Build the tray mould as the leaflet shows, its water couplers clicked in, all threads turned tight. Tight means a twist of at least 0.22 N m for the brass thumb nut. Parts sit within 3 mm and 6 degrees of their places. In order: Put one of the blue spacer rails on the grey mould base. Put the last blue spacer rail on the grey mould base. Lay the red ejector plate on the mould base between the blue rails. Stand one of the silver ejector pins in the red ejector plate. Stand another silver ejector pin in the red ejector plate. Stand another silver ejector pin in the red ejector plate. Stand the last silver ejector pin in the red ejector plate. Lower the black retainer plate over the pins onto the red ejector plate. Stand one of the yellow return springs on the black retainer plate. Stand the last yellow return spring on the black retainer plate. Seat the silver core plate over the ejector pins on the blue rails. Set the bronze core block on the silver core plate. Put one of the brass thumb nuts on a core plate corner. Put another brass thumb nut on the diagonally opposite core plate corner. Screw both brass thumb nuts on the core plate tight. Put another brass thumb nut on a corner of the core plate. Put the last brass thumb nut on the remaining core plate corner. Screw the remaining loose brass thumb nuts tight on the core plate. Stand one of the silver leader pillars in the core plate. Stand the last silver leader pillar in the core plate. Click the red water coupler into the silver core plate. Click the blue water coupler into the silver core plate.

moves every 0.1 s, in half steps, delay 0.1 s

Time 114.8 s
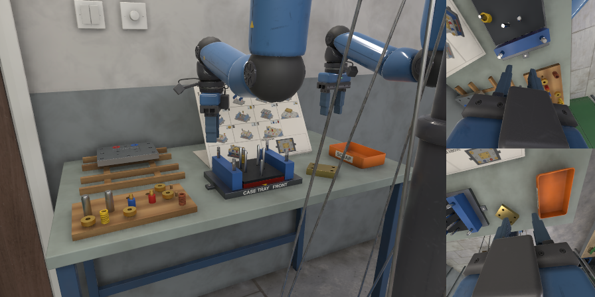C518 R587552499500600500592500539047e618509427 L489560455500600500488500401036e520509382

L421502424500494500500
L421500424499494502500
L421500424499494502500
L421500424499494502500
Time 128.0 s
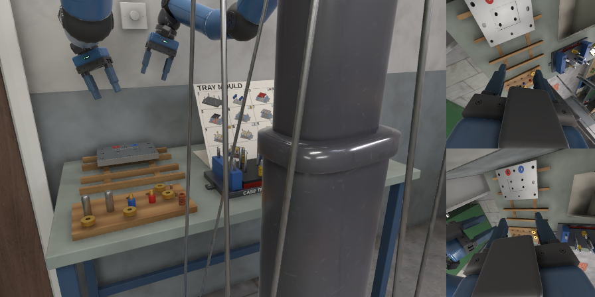C518 R438520514467593486587536535060e511481465 L409531489533594498594467494060e429482421

R458484513499500506500 L456458541501466494500
R477490507 L454458540501466494500
L455460538501466494500
L462464533503470495500
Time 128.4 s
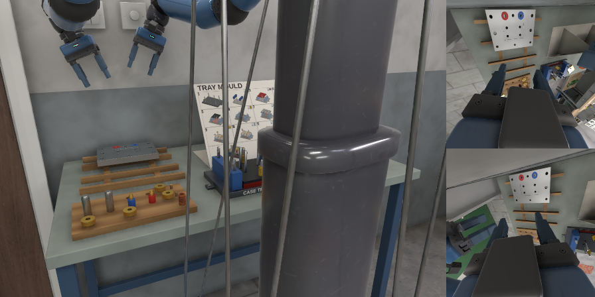C518 R428517518463592484585540534060e505472469 L398521499537592508590462521060e419468428

L472472526503478495500
L484484514501488498500
L495494506
hold
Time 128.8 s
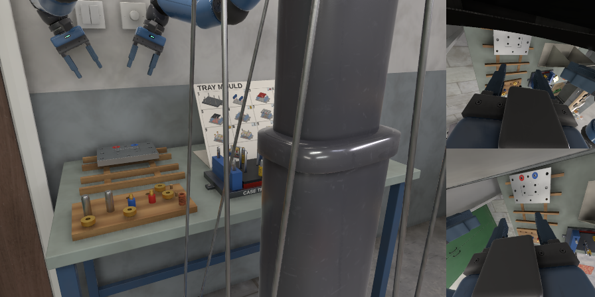C518 R428517517463592485585540534060e505472469 L393517504538591514585459533060e416463430

hold
hold
R501504498 L501504498
R501512498e501516498 L501514498e501518498
R500522500e500528500 L501524498e501530498
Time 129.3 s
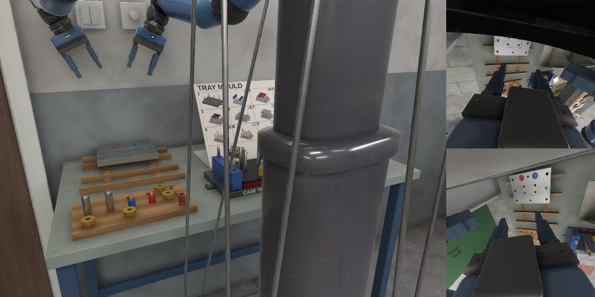C518 R428517517463591485585540534060e505472469 L393517504538591514585459533060e416463430

R500532500e500534500 L500532500e500536500
R499538502e500538500 L499538502e500538500
R500548500e501544498 L500546500e500544500
R500554500e501546498 L500552500e501546498
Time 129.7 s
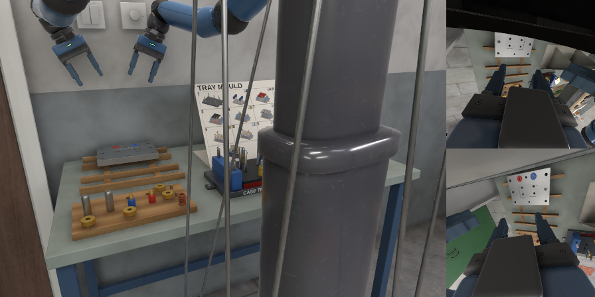C518 R428524517463592485585540534060e505480469 L393524504538591514585459533060e416470430

R501550498e501546498 L500550500e500544500
R501546498e501546498 L500546500e500544500
R500542500e500544500 L500542500e501546498
R500544500e500544500 L503544499e501546498
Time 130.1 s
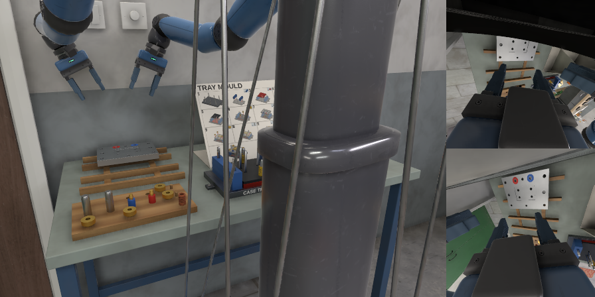C518 R428536517463591485585540534060e505490469 L392535504538591514585459533060e416480430

R500544500e501544498 L503544499e501544498
R501540498e501544498 L500542500e500544500
R501540498e501544498 L500540500e498544499
R500542500e500544500 L500540500e500544500
